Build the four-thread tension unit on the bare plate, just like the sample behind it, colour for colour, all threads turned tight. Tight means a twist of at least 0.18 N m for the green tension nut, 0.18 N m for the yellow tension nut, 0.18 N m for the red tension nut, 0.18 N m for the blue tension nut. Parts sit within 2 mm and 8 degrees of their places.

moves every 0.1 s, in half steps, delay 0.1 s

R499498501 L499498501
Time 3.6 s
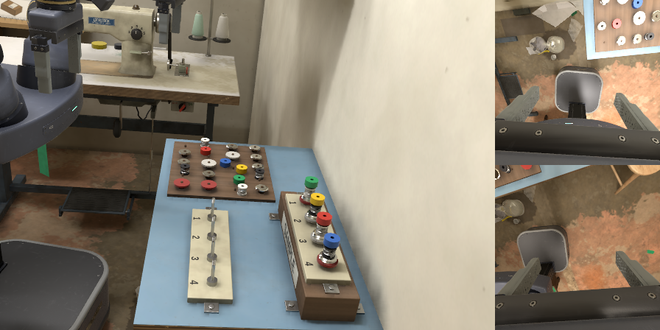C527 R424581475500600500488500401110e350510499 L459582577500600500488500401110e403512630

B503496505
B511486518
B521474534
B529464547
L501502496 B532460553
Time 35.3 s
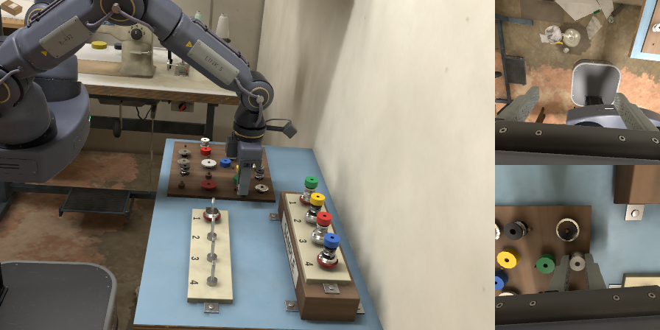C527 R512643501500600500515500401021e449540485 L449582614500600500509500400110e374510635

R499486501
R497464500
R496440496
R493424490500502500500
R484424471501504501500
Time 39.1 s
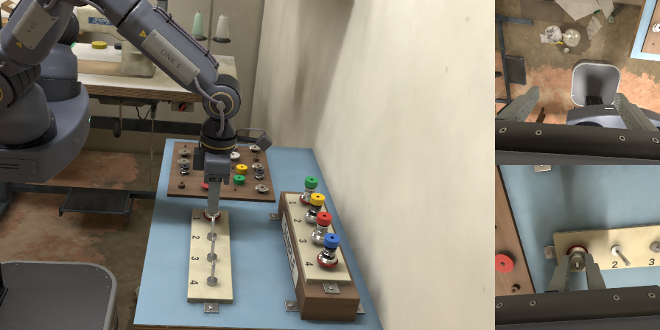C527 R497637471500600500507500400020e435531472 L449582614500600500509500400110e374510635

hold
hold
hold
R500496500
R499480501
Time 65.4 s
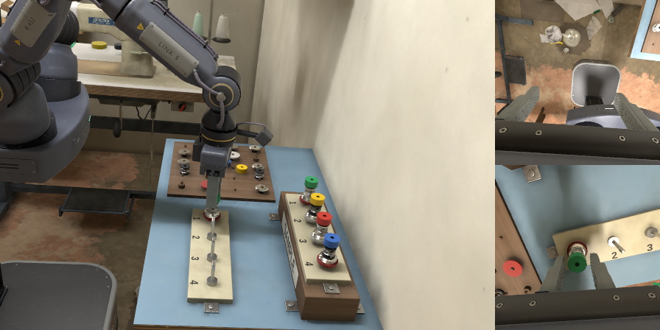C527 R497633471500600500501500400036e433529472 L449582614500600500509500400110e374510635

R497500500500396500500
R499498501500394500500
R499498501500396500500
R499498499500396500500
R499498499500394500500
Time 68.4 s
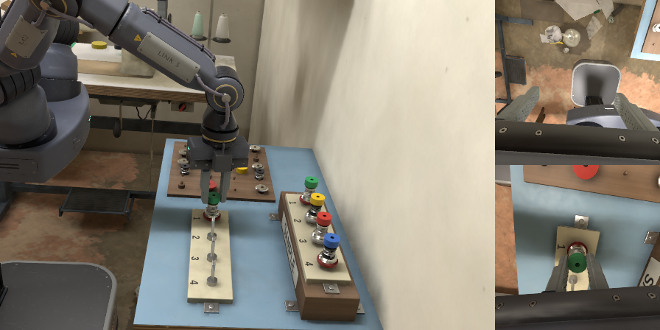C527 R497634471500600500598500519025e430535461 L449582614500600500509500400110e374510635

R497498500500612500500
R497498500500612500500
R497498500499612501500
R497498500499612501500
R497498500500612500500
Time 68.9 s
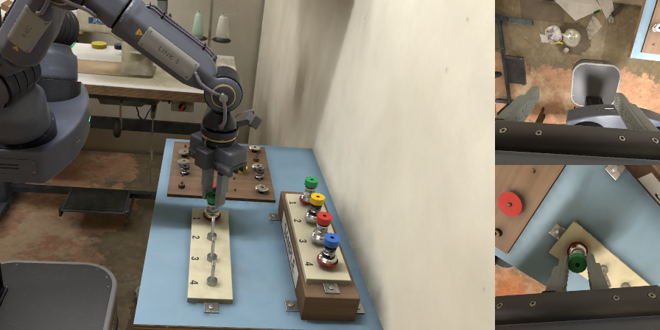C527 R497634471500600501575500434025e432531467 L449582614500600500509500400110e374510635

R497498500500610500500
R497498500500610500500
R497498500500612500500
R497498500500610500500e508496518
R497498500500612500500
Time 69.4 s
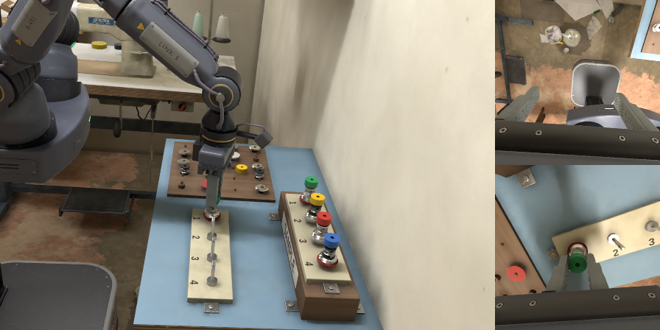C527 R497634471500600500472500404025e433529474 L449582614500600500509500400110e374510635

R497498500500608500500
R497498500500612500500
R497498500500612500500
R497498500500610500500
R497498500500612500500
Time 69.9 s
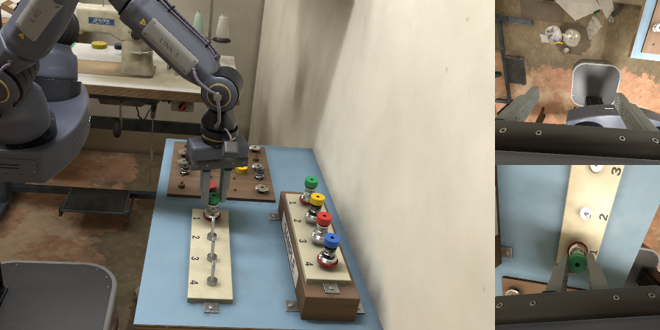C527 R497634471500600500403500475025e435527481 L449582614500600500509500400110e374510635

R497498500500610500500
R497498500500608500500
R497498500500610500500
R497498500500614500500
R497498500500610500500
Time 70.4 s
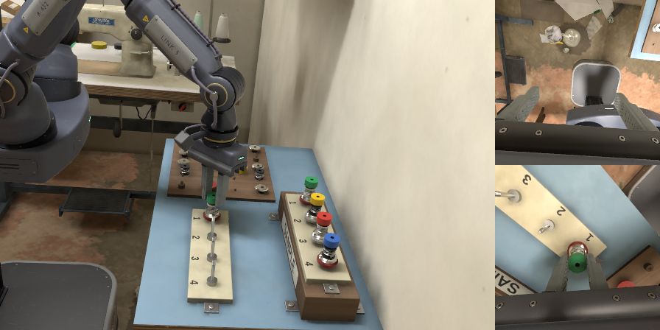C527 R497634471500600500428500570025e438527489 L449582614500600500509500400110e374510635

R497498500500606500500
R497498500500586500500e509504522
R497498500500564500500
R497498500500534500500
hold
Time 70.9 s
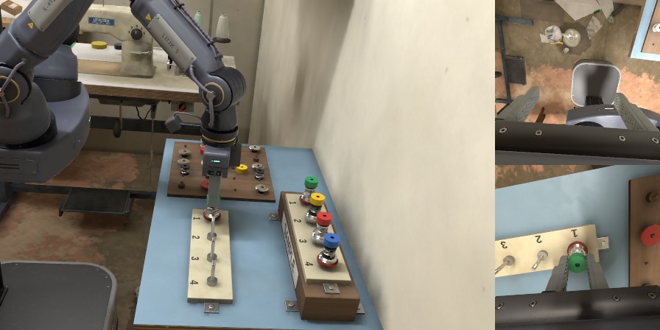C527 R497634471500600500506500600025e440527496 L449582614500600500509500400110e374510635

hold
R497498500500498500511
R497498500500494500500
R497498500500476500500
R497498500500454500500
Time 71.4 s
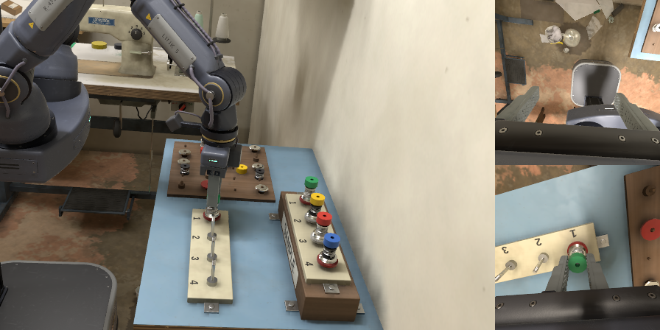C527 R497634471500600500507500600025e440527497 L449582614500600500509500400110e374510635

R497498500500426500500
R499498501500406500500
R500498500500396500500
R499498499500394500500
R497498500500394500500
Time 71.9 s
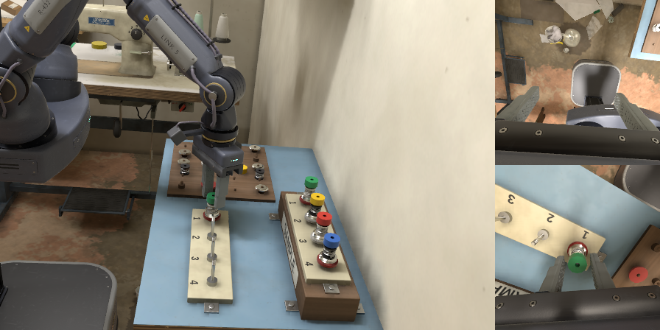C527 R497634471500600500435500576036e438527491 L449582614500600500509500400110e374510635

R497498500500396500500
R499498501500394500500
R500500500500394500500
R499498499500396500500
R497498500500396500500
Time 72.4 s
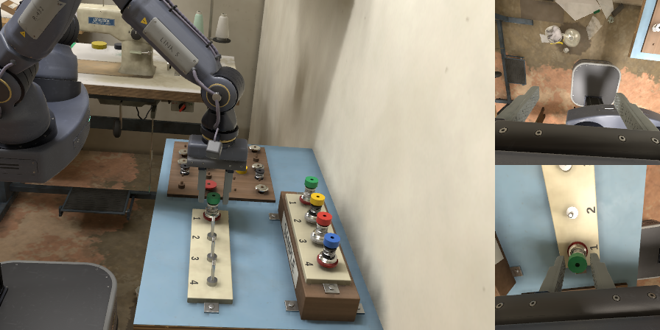C527 R497634471500600500401500488036e436527483 L449582614500600500509500400110e374510635

R497498500500396500500
R499500501500396500500
R499498501500394500500e493510469
R497498500500394500500
R499498499500394500500
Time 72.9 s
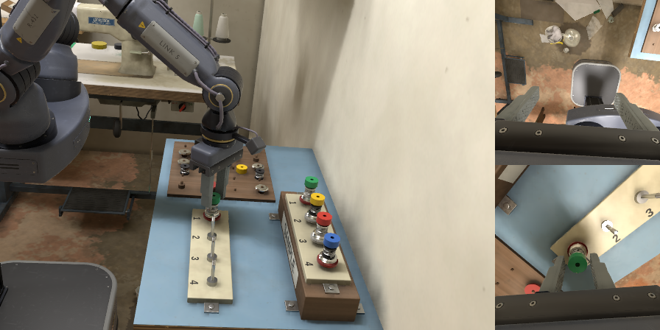C527 R497634471500600500454500411036e434529475 L449582614500600500509500400110e374510635

R499498501500396500500
R499500501500398500500
R497500500500394500500
R497498500500396500500
R497498500500394500500
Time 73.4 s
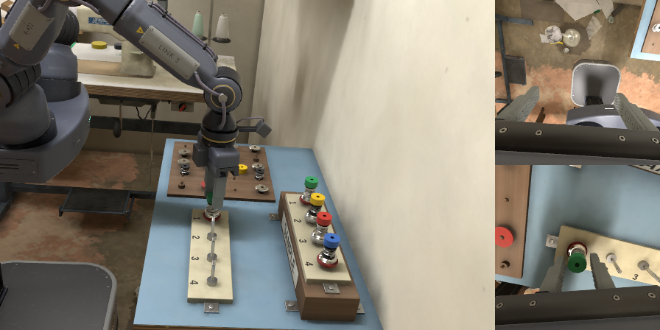C527 R497634471500600500549500413036e432531469 L449582614500600500509500400110e374510635

R499498501500394500500
R499498501500396500500
R497498500500396500500
R497500500500396500500
R499500501500394500500
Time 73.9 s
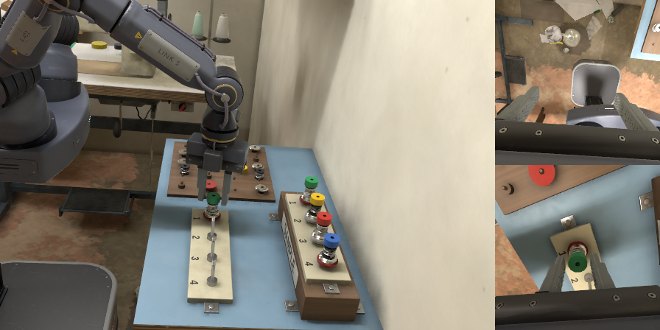C527 R497634471500600500600500491036e431533464 L449582614500600500509500400110e374510635

R499498501500394500500e495516473
R499498499500394500500
R499498499500396500500
R499498501500394500500 L499500501
R499498501501396499500
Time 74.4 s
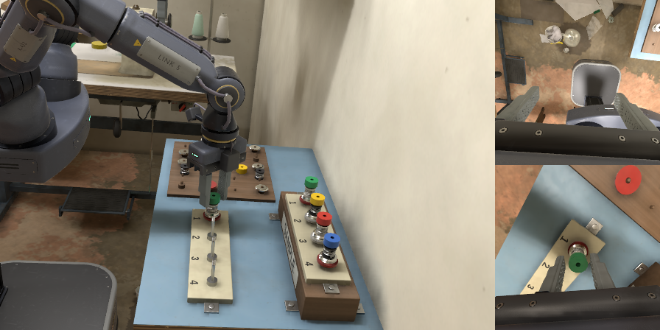C527 R497634471500600500563501578036e430537458 L449582614500600500509500400110e374510635

R499498501501416499500
R497498500500440500500
R497500500500468500500
R499500501500490500500
hold
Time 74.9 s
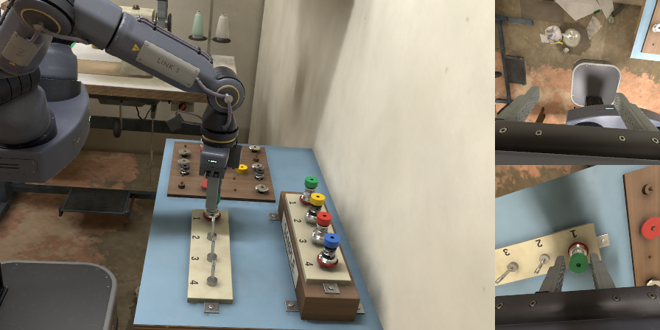C527 R497634470500600500511500599036e429540454 L449582614500600500509500400110e374510635

hold
R497498500500502500484
hold
R499498501500506500500
R499498501499516499500
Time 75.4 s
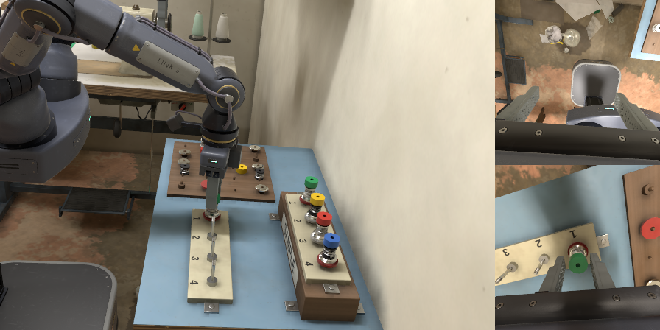C527 R497634471500600500511500599036e429540454 L449582614500600500509500400110e374510635

R499498501499538499500
R499498499500560500492
R497498500500580500500
R499498499500592500500
R499498499500600500504
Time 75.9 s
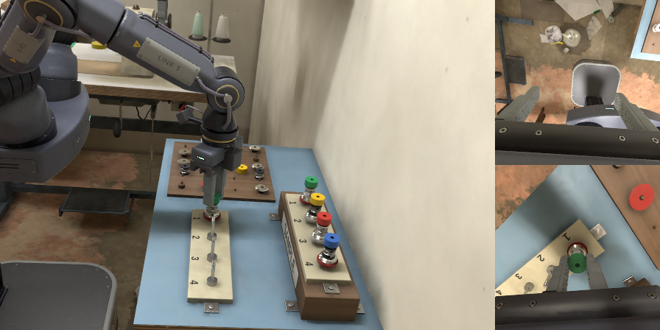C527 R497634471500600500558500581024e429538457 L449582614500600500509500400110e374510635

R499498499500600500500
R499498499499598499500e503490514
R499498499499598499500
R497498500500598500500
R497498500500598500500
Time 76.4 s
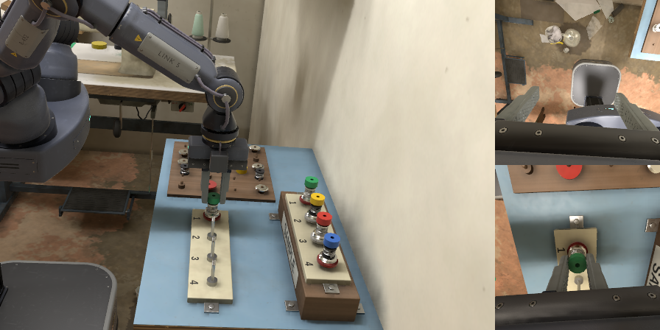C527 R497634471500600500600500502024e431535461 L449582614500600500509500400110e374510635

R497498500500598500500
R497498500500598500500
R497498500499600499500
R497498500499600499500
R497498500500598500500
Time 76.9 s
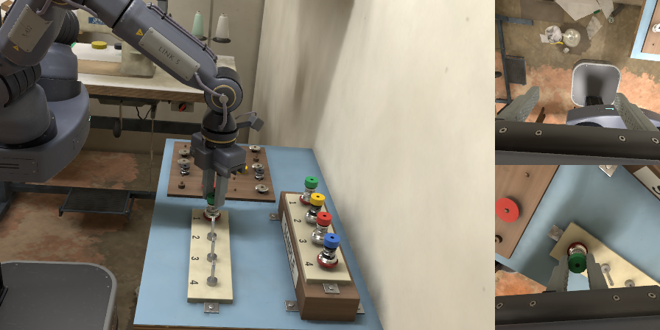C527 R497634471500600500563500422024e432532467 L449582614500600500509500400110e374510635

R497498500499600501500
R497498500499598501500
R497498500500598500500
R497498500500592500500
R497498500500584500500
